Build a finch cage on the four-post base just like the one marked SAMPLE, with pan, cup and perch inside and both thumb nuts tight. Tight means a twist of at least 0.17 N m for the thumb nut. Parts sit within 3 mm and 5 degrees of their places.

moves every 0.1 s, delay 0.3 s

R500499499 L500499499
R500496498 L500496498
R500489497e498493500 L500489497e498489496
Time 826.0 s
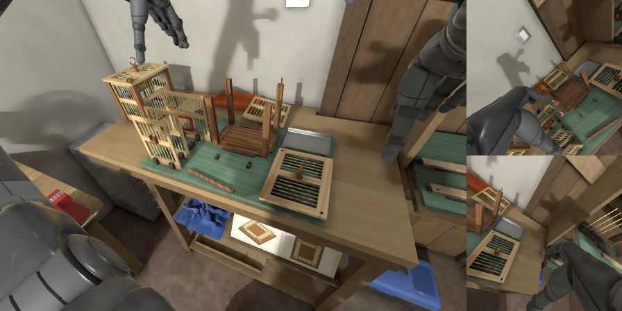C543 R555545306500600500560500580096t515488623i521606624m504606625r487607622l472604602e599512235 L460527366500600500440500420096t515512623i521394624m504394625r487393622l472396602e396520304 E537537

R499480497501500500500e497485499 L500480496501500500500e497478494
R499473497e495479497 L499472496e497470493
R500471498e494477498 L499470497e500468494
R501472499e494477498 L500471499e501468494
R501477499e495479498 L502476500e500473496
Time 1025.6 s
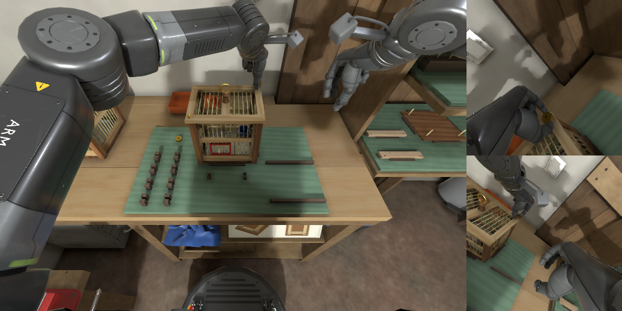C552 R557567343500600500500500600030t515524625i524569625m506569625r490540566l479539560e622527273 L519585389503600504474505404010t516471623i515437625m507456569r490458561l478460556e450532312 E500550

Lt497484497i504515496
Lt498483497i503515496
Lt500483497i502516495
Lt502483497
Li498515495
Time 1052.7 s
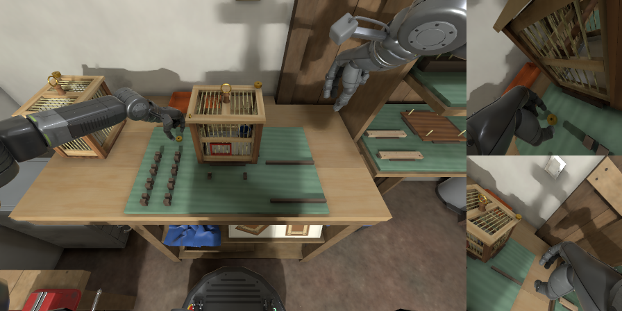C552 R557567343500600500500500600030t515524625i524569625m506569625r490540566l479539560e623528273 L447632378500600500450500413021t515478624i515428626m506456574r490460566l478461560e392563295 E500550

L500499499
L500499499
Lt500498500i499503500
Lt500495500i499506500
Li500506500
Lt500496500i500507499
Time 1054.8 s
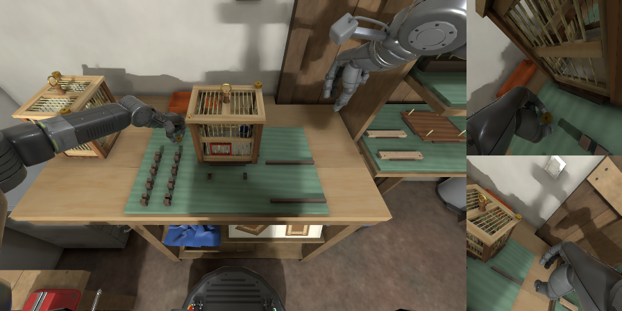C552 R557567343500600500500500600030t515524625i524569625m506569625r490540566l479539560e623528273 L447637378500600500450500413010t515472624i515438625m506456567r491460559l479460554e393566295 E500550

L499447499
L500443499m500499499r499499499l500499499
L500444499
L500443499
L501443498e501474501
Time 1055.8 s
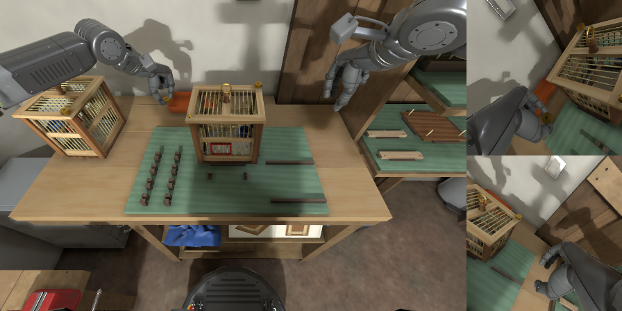C552 R557567343500600500500500600030t515524625i524569625m506569625r490540566l479539560e623528273 L448589377500600500453500412010t515472624i515438625m506455563r490458556l478458551e389545293 E500550

L520493478500481500500
L520495477499480500500e509487505
L520496477499480500500e513484507
L520495477500481500500e516486509
L519495477500481500500
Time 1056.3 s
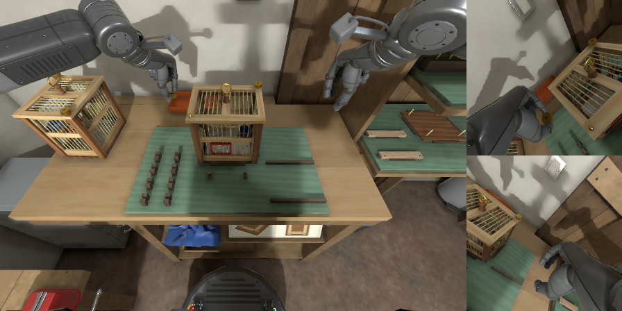C552 R557567343500600500500500600030t515524625i524569625m506569625r490540566l479539560e623528273 L458580367500600501483501402010t515472624i515438625m506455563r490458556l478458551e390537293 E500550

L518495478500482500500
L517496480500484500500
L513501485500488500500
L507506490499492500500
L502506495
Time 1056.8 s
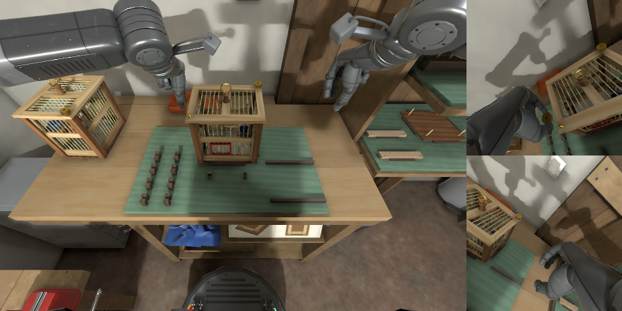C552 R557567343500600500500500600030t515524625i524569625m506569625r490540566l479539560e623528273 L467578355500600501516501401010t515472624i515438625m506455563r490458556l478458551e398531297 E500550

hold
hold
hold
L499501499501500500500
L498504500503500500500
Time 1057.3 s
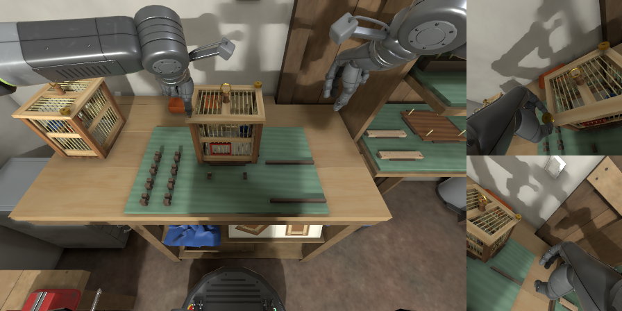C552 R557567343500600500500500600030t515524625i524569625m506569625r490540566l479539560e623528273 L470580352500600500526500403010t515472624i515438625m506455563r490458556l478458551e402530300 E500550

L498504500
hold
hold
hold
hold
hold
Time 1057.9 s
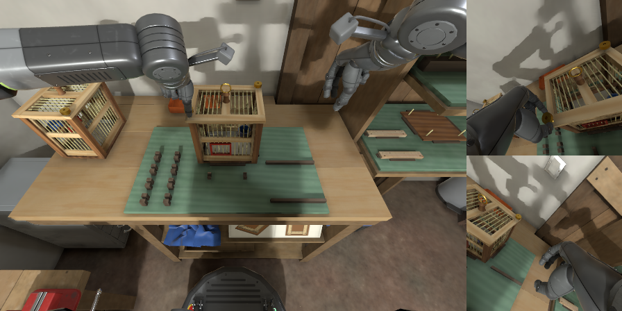C552 R557567343500600500500500600030t515524625i524569625m506569625r490540566l479539560e623528273 L470581353500600502526502403010t515472624i515438625m506455563r490458556l478458551e402531300 E500550

L499499499
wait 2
L499500498501500500500
L499500498502500500500
L499502499502500500500
L499503499
L499504499
L499504499
hold
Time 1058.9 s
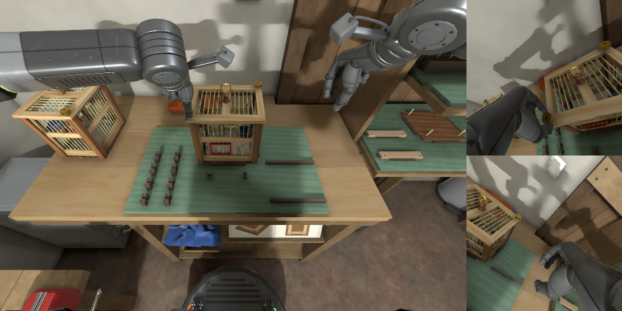C552 R557567343500600500500500600030t515524625i524569625m506569625r490540566l479539560e623528273 L470582353500600504526504404010t515472624i515438625m506455563r490458556l478458551e401531300 E500550

L499500499
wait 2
Lt501494498i501506498m500500501r500500501l500500501
Lt500504500i500496500m500500502r500501502
Lt500505500i500495500m500500503r500501503l500501502
Lm500500503l501501502
Li500498500r500500502
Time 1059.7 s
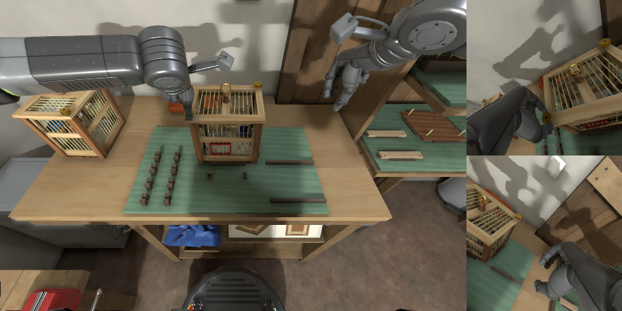C552 R557567343500600500500500600030t515524625i524569625m506569625r490540566l479539560e623528273 L470584353500600504526504403011t515472624i515437625m507455564r490458556l478458551e401533300 E500550

Lm500500502l501500501
Lt500499500i500502500r500500502l500500501
Lt500494499i500506499m500500502l500500501
Lt501487498i501513498l500500501
Lt501484497i502515497
Lt498486497i502514496
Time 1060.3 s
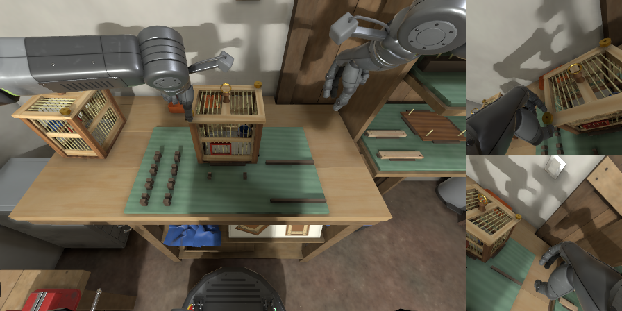C552 R557567343500600500500500600030t515524625i524569625m506569625r490540566l479539560e623528273 L470584353500600504526504404017t515476624i515433625m507455568r490459560l478459554e401533300 E500550

Li503514496r500500501
Lt497486497m500500501l501500501
Lt497485497i504514496
Lt498484497i504514495
Lt499483497i504515495
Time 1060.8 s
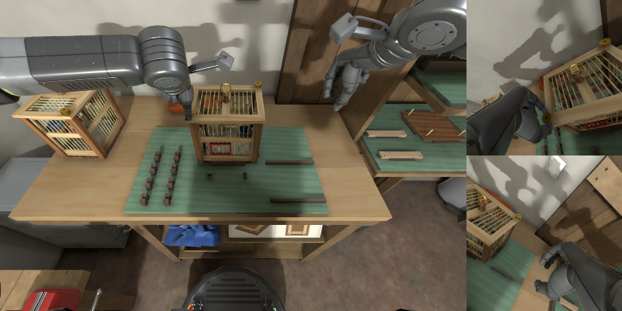C552 R557567343500600500500500600030t515524625i524569625m506569625r490540566l479539560e623528273 L470584353500600504526504404010t513472624i516438625m507455569r490459561l478459555e401533300 E500550

Lt500483497i502515495
Lt501483497i500515495
Li498515495
Lt497498500i503502500
Lt496501500i504499500
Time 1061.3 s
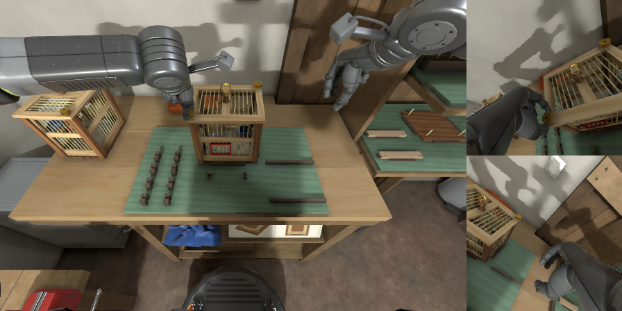C552 R557567343500600500500500600030t515524625i524569625m506569625r490540566l479539560e623528273 L470584353500600504526504404005t505468624i525441625m507455570r490459562l479459556e401533300 E500550

Lt496502500
Lt500505500i499496500
Lt507507500i493493500
Lt513508500i488492500
Lt514506500i488495500
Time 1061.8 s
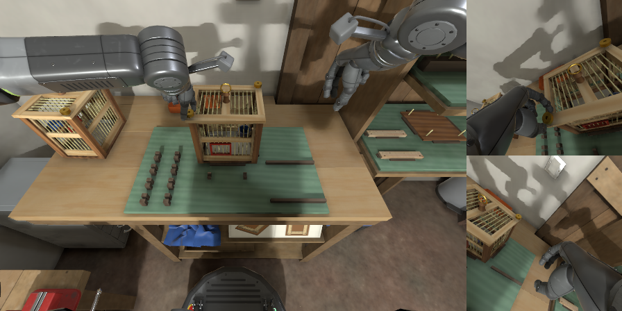C552 R557567343500600500500500600030t515524625i524569625m506569625r490540566l479539560e623528273 L470584353500600504526504404005t499468624i530441625m507455570r490459562l479459556e401533300 E500550

Lt509499499i492502499
Lt504491498i497509498
Lt502485497i501515497
Lt498485497i502515497
hold
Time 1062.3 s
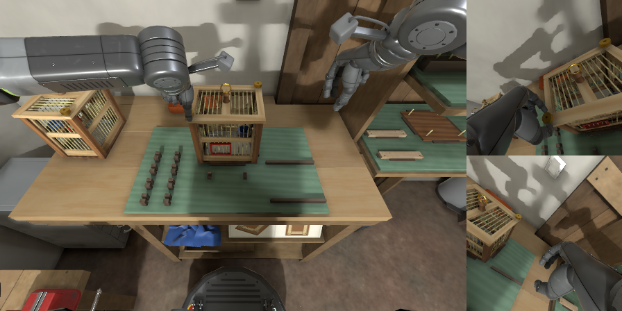C552 R557567343500600500500500600030t515524625i524569625m506569625r490540566l479539560e623528273 L470584353500600504526504404014t515474624i516435625m507455570r490459562l479459556e401533300 E500550

Li503514496
Lt498485496i504514495
Lt498484497i504514495
Lt499483497i504515495
Lt500483497
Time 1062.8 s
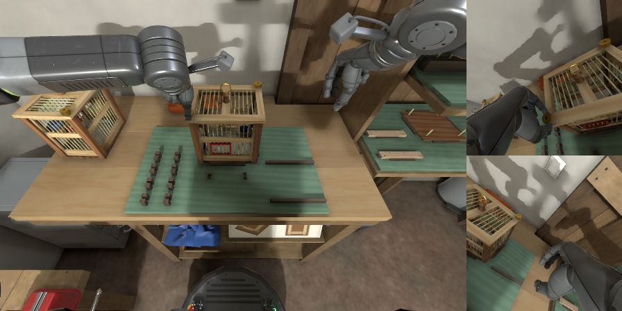C552 R557567343500600500500500600030t515524625i524569625m506569625r490540566l479539560e623528273 L470584353500600505526504404010t512472624i517438626m507455570r490459562l479459556e401533300 E500550

Lt501483497i501515495
Lt502484498i499515496
Lt497497500i503503500
Lt496500500i504500500
Lt496502500i505499500
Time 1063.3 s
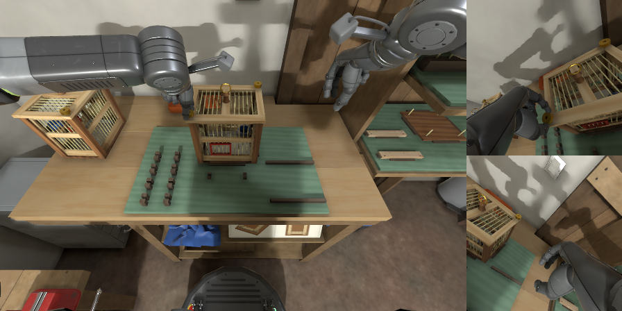C552 R557567343500600500500500600030t515524625i524569625m506569625r490540566l479539560e623528273 L470584353500600504526504404004t503467624i526442625m507455570r490459562l479459556e401533300 E500550

Lt499503500i502497500
Lt505506500i496494500
Lt511507500i489493500
Lt513507500i486494500
Lt510502499i490499499
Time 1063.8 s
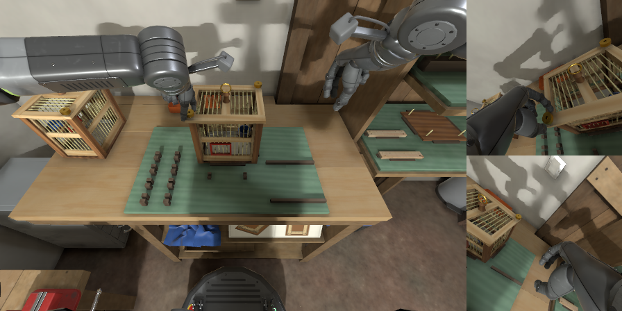C552 R557567343500600500500500600030t515524625i524569625m506569625r490540566l479539560e623528273 L470584353500600504526504404007t500469625i531440626m507455570r490459562l479459556e401533300 E500550

Lt506494499i496506499
Lt503487497i500513497
Lt502485497i501515496
Lt499486497i502514496
L500499499t498486497i503514496
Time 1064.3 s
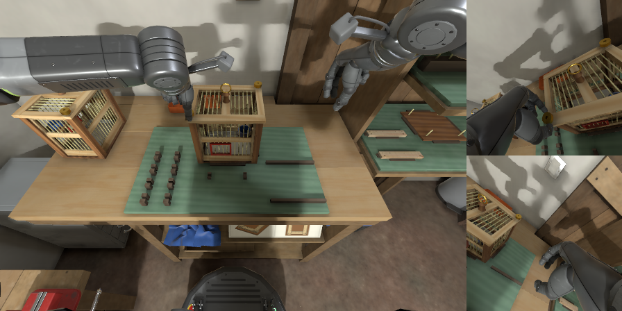C552 R557567343500600500500500600030t515524625i524569625m506569625r490540566l479539560e623528273 L470584353500600504526504404012t514473624i516436625m507455570r490459562l479459556e401533300 E500550

Lt498485497i504514496
Lt498485497i504515496
Lt499484497
Lt500483497i503515495
Lt501483497i502516495
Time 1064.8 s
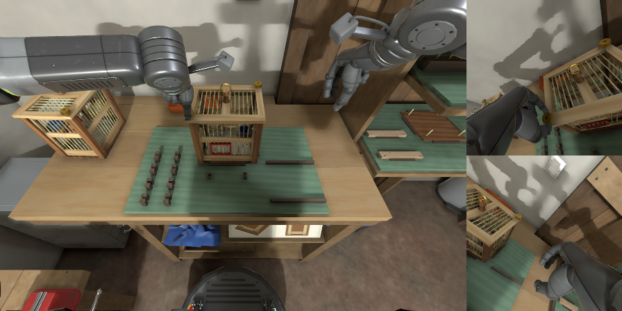C552 R557567343500600500500500600030t515524625i524569625m506569625r490540566l479539560e623528273 L470584353500600504526504404010t510471624i519438626m507455570r490459562l479459556e401533300 E500550

Lt502483497
Li498515495
Lt498500500i502501500
Lt497503500i504498500
Li503496500
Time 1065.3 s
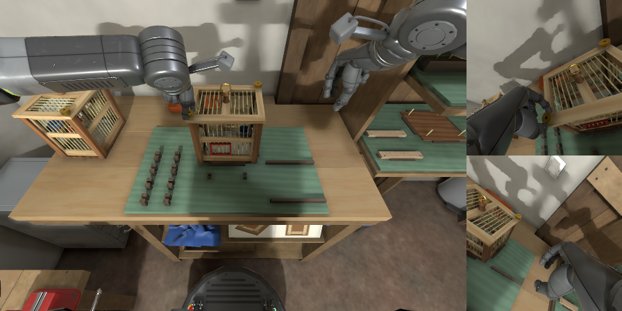C552 R557567343500600500500500600030t515524625i524569625m506569625r490540566l479539560e623528273 L470584353500600504526504404002t502466624i527443625m507455570r490459562l479459556e401533300 E500550

Lt502506501i498494500
Lt509508500i492493500
Lt513507500i487493500
Lt512504500i488497500
Lt507498499i493503499
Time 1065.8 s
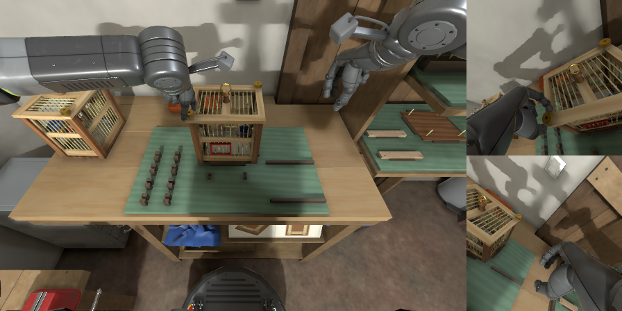C552 R557567343500600500500500600030t515524625i524569625m506569625r490540566l479539560e623528273 L470584353500600504526504404009t501470624i529438625m507455570r490459562l479459556e401533300 E500550

Lt504490498i498511498
Lt502485497i501515497
Lt499485497i502514496
Li503514496
Lt498486497
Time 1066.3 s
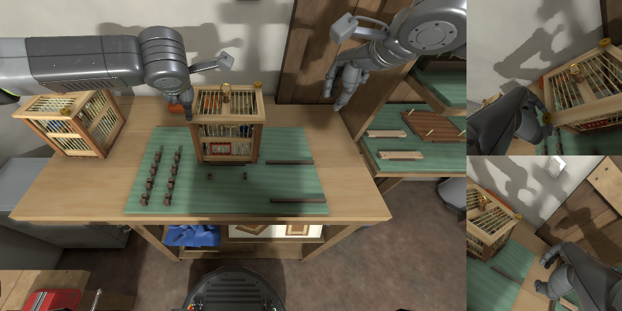C552 R557567343500600500500500600030t515524625i524569625m506569625r490540566l479539560e623528273 L470584353500600504526504404012t514473624i515437625m507455570r490459562l479459556e401533300 E500550

Lt498485497i504514496
Lt498484497i504515496
Lt499483497i504515495
Lt501483497i503515495
Lt502483497i500516495
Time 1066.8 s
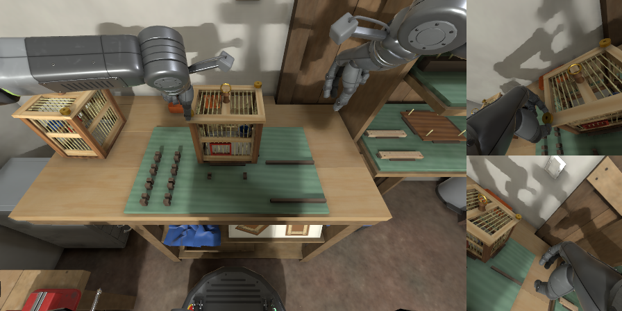C552 R557567343500600500500500600030t515524625i524569625m506569625r490540566l479539560e623528273 L470584353500600504526504404010t509471624i519438626m507455570r490459562l479459556e401533300 E500550

Li499515496
Lt498498500i502502500
Lt497501501i504499500
Lt497502501i504497500
Lt500504500i501496500
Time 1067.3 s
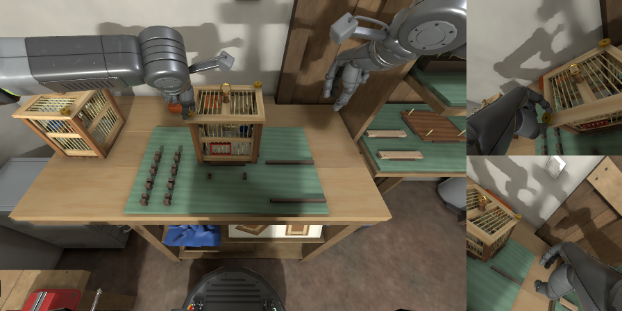C552 R557567343500600500500500600030t515524625i524569625m506569625r490540566l479539560e623528273 L470584353500600504526504404002t502466624i528443626m507455570r490459562l479459556e401533300 E500550

Lt506507500i494493500
Lt512508500i488493500
Lt514506500i487495500
Lt509500499i491500499
Lt505493498i497508498
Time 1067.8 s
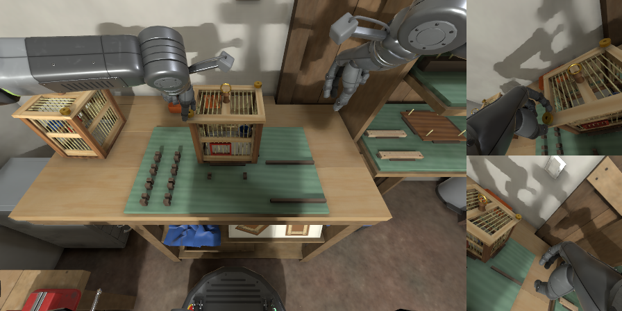C552 R557567343500600500500500600030t515524625i524569625m506569625r490540566l479539560e623528273 L470584353500600504526504404011t503472625i527437626m507455570r490459562l479459556e401533300 E500550

Lt502486497i500514497
Lt502485497i502515497
Lt498486497i502514496
Lt498486497i503514496
Lt498485496i503514495
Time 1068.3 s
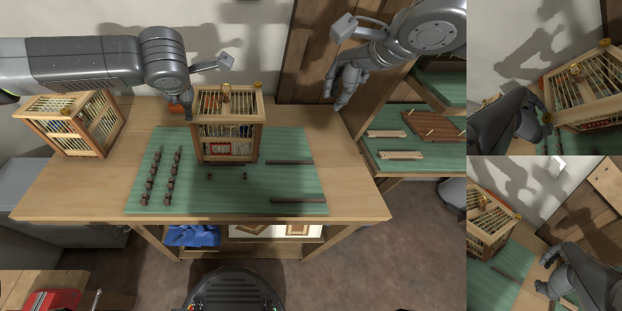C552 R557567343500600500500500600030t515524625i524569625m506569625r490540566l479539560e623528273 L470584353500600504526504404011t514472624i516437625m507455570r490459562l479459556e401533300 E500550

Lt498484496i504515495
hold
Lt499483497i503515495
Lt500483498i501516496
Lt501483498
Li498515495
